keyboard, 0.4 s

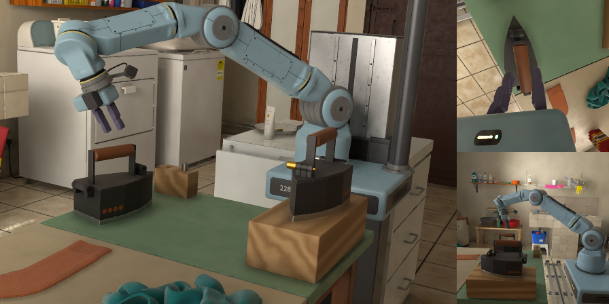R -230 260 1356, 44 89 13, 78 -30 -55, 32. Base. Camera 467, 1 22 97, 100 -6 0

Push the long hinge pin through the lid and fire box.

> d40 r15 w47 k8 q13 j5
